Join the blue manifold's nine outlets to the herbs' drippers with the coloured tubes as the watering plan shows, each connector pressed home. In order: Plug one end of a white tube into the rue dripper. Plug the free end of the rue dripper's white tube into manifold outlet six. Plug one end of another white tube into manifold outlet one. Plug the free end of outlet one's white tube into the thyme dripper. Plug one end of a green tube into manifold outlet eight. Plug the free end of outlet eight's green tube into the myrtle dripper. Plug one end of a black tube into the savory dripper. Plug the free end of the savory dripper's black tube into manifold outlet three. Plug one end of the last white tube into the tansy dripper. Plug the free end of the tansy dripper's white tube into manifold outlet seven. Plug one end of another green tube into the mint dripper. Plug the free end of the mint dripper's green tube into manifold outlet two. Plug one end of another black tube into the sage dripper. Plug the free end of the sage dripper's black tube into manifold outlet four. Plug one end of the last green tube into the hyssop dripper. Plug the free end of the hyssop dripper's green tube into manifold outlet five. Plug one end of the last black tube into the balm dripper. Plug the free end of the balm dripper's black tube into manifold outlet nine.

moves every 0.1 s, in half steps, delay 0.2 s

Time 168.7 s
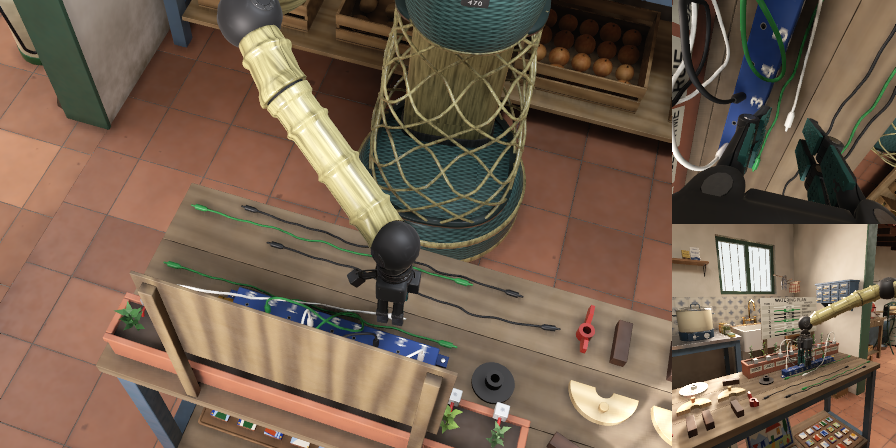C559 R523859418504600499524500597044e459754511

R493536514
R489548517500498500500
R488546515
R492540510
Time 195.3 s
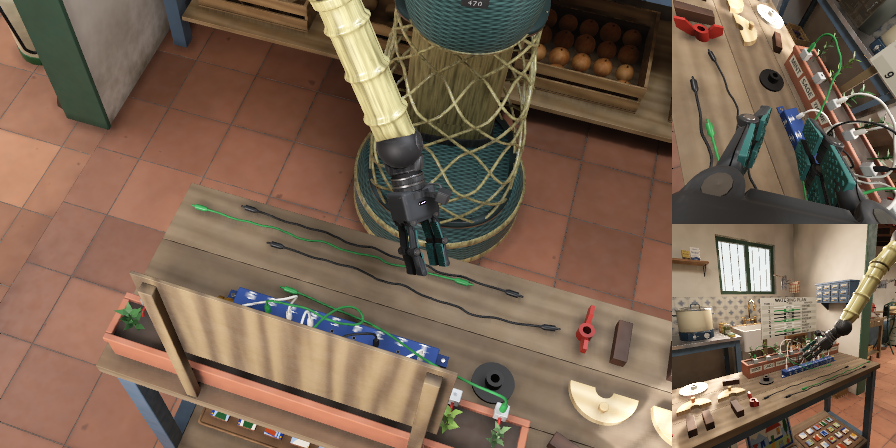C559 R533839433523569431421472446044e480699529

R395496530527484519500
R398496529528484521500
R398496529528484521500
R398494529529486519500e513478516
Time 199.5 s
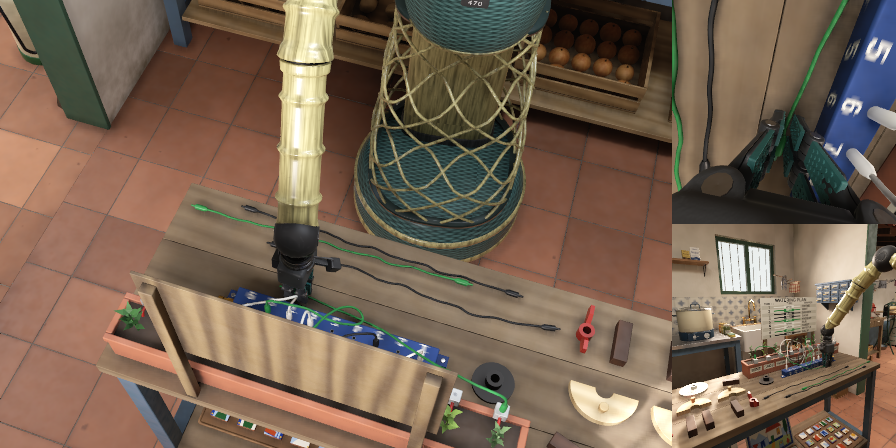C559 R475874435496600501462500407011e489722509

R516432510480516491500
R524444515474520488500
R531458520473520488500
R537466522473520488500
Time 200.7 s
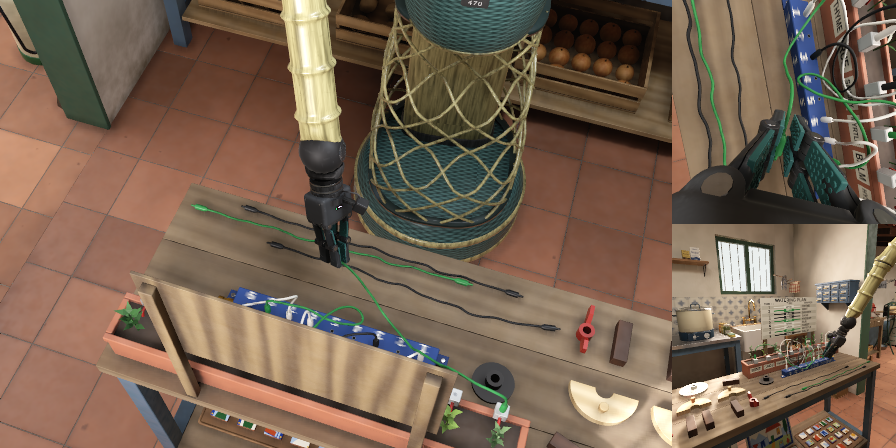C559 R496850443508587451428472437011e481695532

R555496488473520486500
R555496488471522487500
R554494488471522487500
R555494490471520487500e503534469
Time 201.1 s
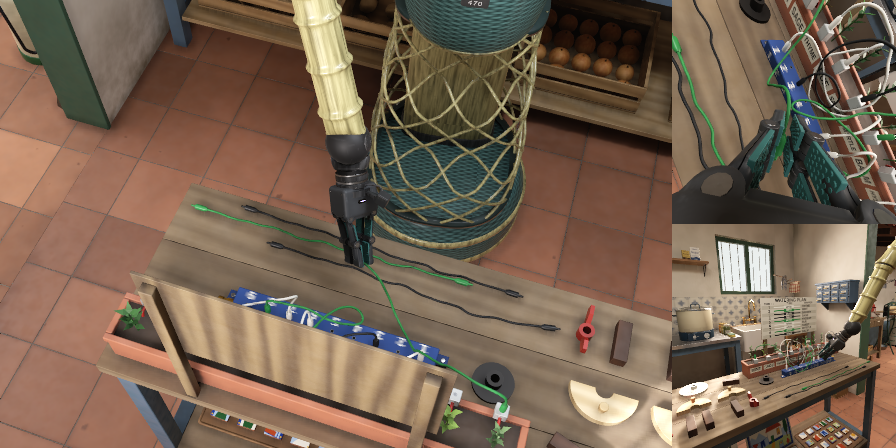C559 R509848441507572431415468459011e480700528

R555494488471520487500
R555496488473520488500
R554496488472520490500
R554496488470520489500e528552453
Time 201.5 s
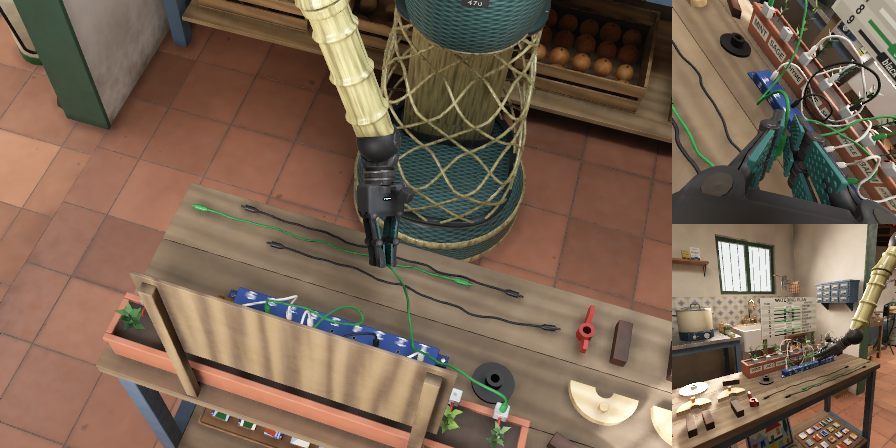C559 R521847438500555417407470480011e482707521

R552496485471522487500e534554453
R549498477471522487500e537560452
R541502470470520489500
R525510460470520489500
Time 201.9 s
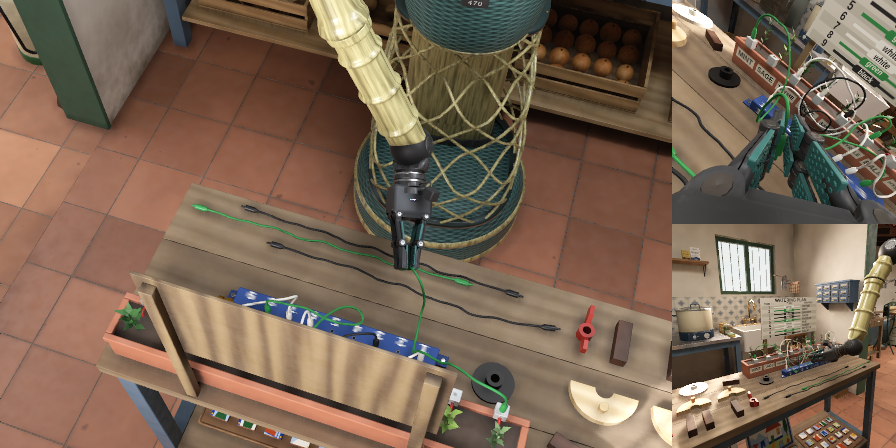C559 R531846436491539408403476499011e487716514

R507514451471522487500
R491516448473520488500e516576463
R484518445473520488500e512572468
R477520434476518491500e508572473
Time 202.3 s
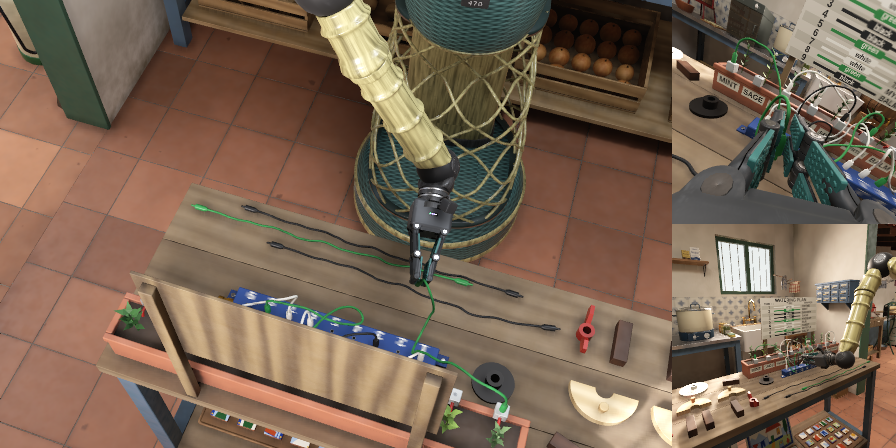C559 R536848426477518404403489522011e493735502

R472524424481514493500e508566477
R472526424489506496500
R475524433
R483520453
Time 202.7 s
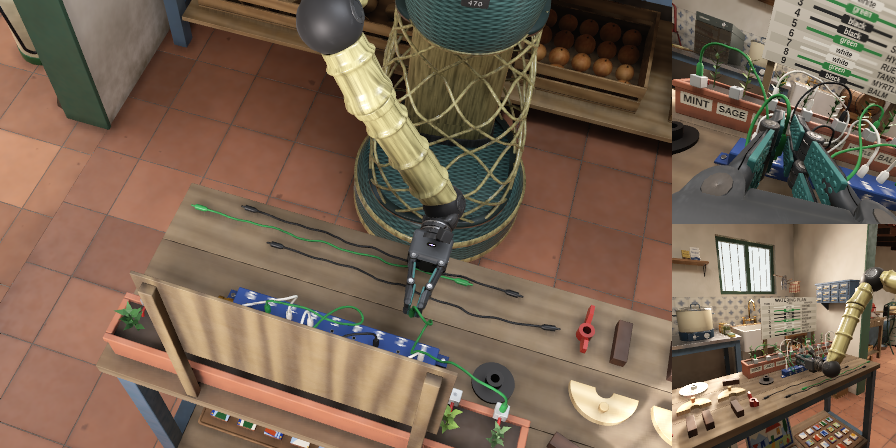C559 R531852411466504406406500534011e494749497

R489516472
R495510485
R497506490
hold
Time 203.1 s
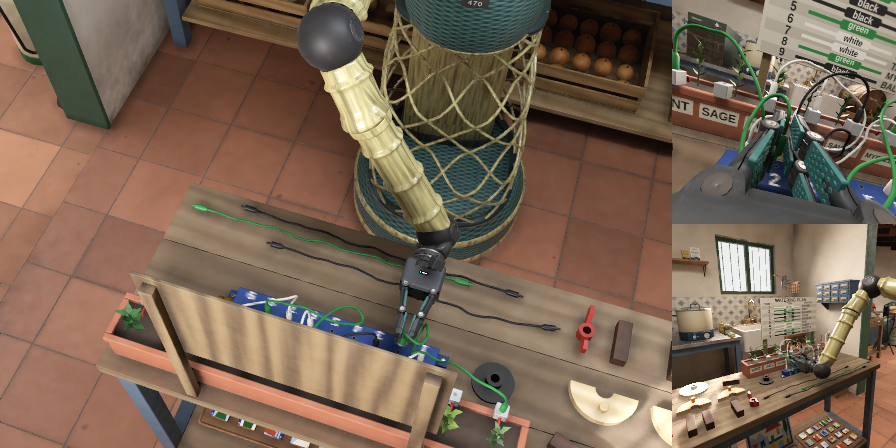C559 R528856402466503406406500534011e494753496

R501500498
hold
hold
R495504502
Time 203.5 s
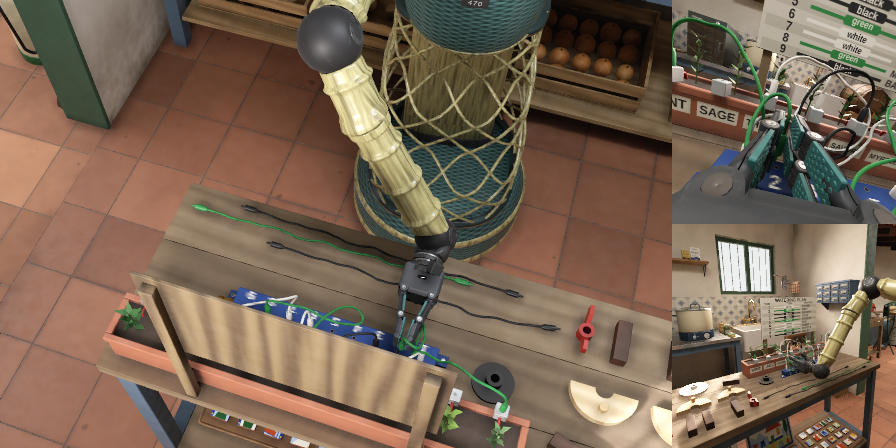C559 R527857401466504406406500534011e494754496

R490510503497500501500
R491514501
R498514499e508508496
R502514501
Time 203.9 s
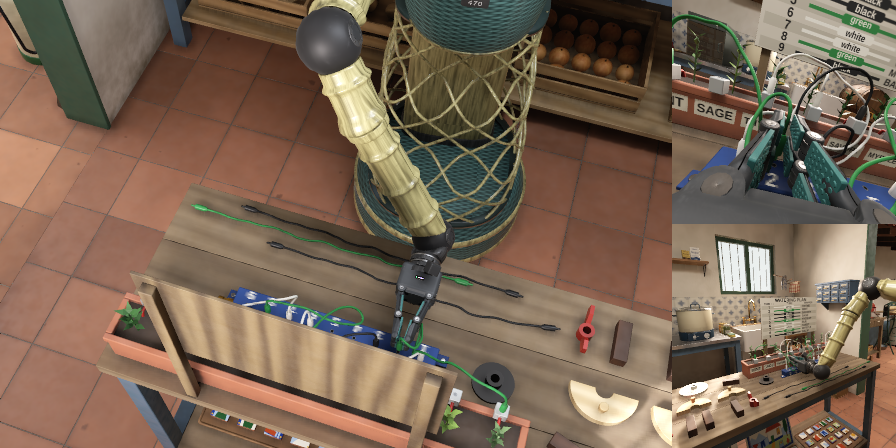C559 R526859401466502406406500534011e493756496

R502514501
R498510499
hold
hold
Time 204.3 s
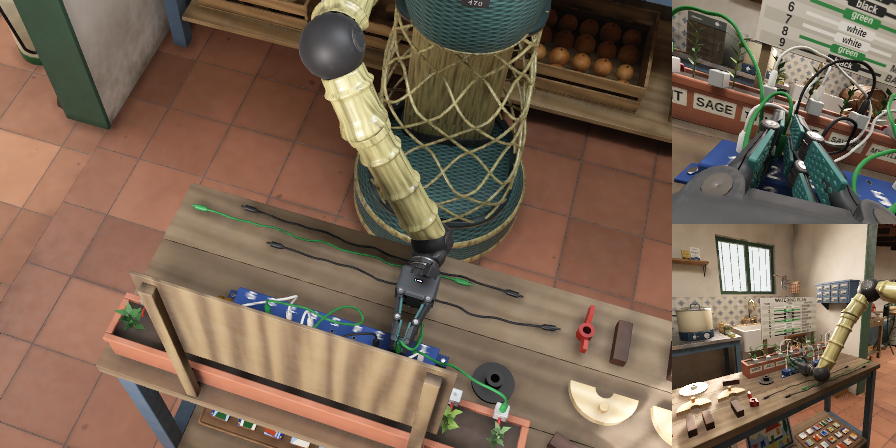C559 R526861401466502406406500534011e495758495

hold
R500510500
R500518500
R500520500
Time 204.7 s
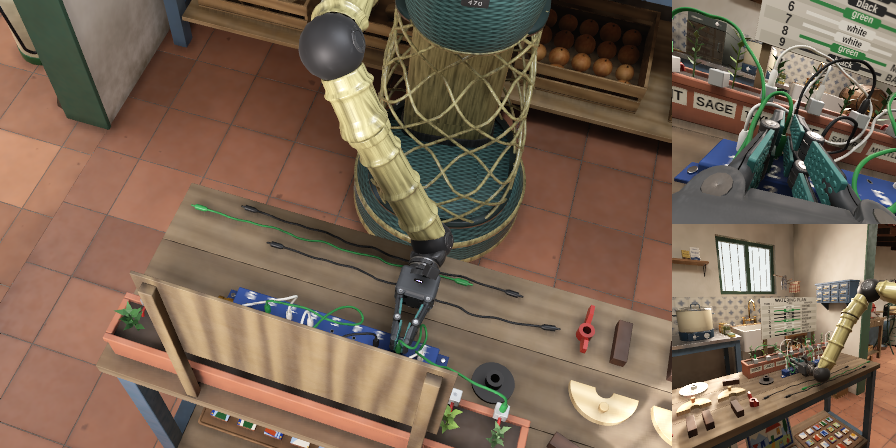C559 R526862401466502406406500534011e495758495

R500522500
R500520500503500499500
R500512500
R500506500
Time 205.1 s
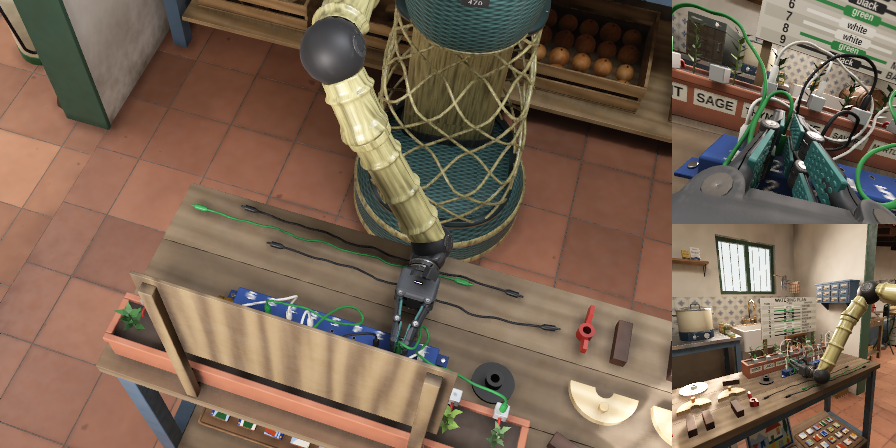C559 R526863402466501406406500534011e495760495

R501502498
R501500498
hold
hold
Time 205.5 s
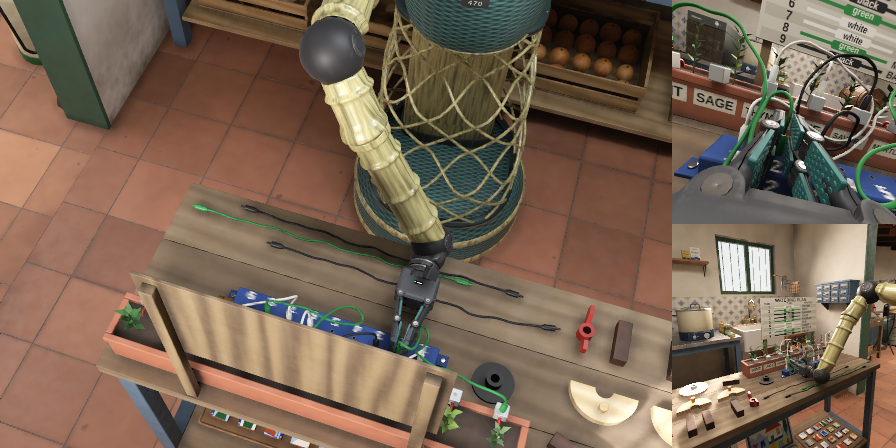C559 R526863401466502406406500534011e495760495

R500500500500500500533
hold
hold
R500500500
hold
